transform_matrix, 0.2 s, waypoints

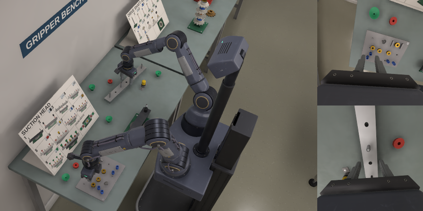R 558 -256 36, 0 -1 -100, 99 -15 0, 56. L 369 427 132, 0 0 -100, 18 -98 0, 29. Base. Camera -67 1016 1571, 19 -60 -77, -90 -43 12
right matrix: 0.154 0.988 -0.004 0.558 0.988 -0.154 -0.007 -0.256 -0.007 -0.003 -1.000 0.036; gripper: 0.056
left matrix: 0.984 0.176 0.002 0.369 0.176 -0.984 0.001 0.427 0.002 -0.001 -1.000 0.132; gripper: 0.029
base: 0.000 0.000 0.000

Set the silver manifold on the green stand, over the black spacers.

right matrix: 0.157 0.988 -0.001 0.558 0.988 -0.157 -0.008 -0.256 -0.008 0.000 -1.000 0.021
left matrix: 0.984 0.176 0.001 0.369 0.176 -0.984 0.001 0.428 0.001 -0.001 -1.000 0.132
base: 0.001 0.000 0.000
